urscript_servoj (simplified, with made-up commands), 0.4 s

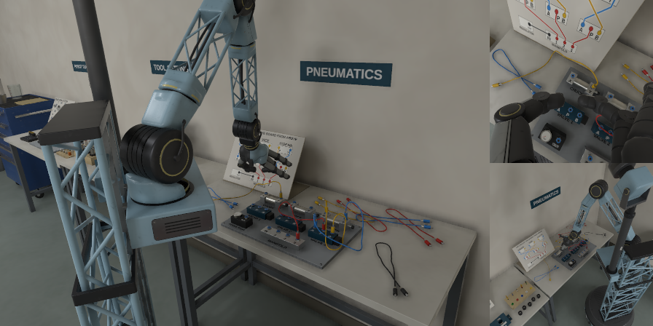R joints -37 38 12 130 -2 -19 77, 466 482 197, 28 46 -84, 86 -51 1, 21, tips 0 -23 158, 30 124 157, 0 21 160, -30 122 159. Torso joints 661. Camera 58 -880 795, 23 90 -37, 96 -27 -6
servoj([-0.6409, 0.6691, 0.2047, 2.2642, -0.0409, -0.3392, 1.3377])
rq_move(220)
set_thumb([0.000, -0.023, 0.158])
set_index([0.030, 0.124, 0.157])
set_middle([0.000, 0.021, 0.160])
set_ring([-0.030, 0.122, 0.159])
set_torso([0.661])

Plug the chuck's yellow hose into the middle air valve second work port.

servoj([-0.9164, 0.6359, 0.0231, 2.2133, 0.2285, -0.1740, 1.3394])
set_index([0.030, 0.125, 0.157])
set_middle([0.000, 0.020, 0.161])
set_ring([-0.030, 0.126, 0.155])
set_torso([0.662])
